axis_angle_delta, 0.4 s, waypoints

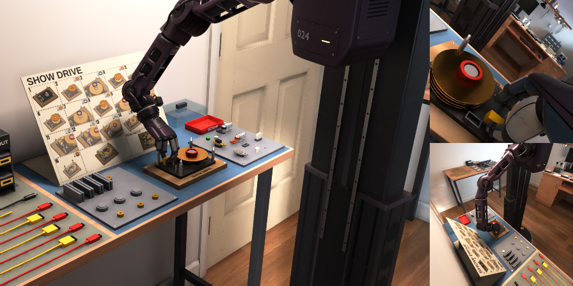R 191 -420 47, -2 10 -100, -18 98 10, 13, tips 14 26 104, 24 52 105, 7 51 105, -9 36 47, -18 35 43. Base. Camera 1024 763 754, -59 -69 -41, -78 63 6

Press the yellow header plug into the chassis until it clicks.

position: -0.1 0.0 -0.1; rotation: 0.66 -0.17 -0.73 0.6; gripper: 1.9; thumb: -0.1 -0.2 0.0; index: -0.2 0.3 0.0; middle: -0.2 0.6 0.0; ring: 0.0 -0.1 0.4; little: 0.0 -0.2 0.3
base: 0.0 0.0 0.0
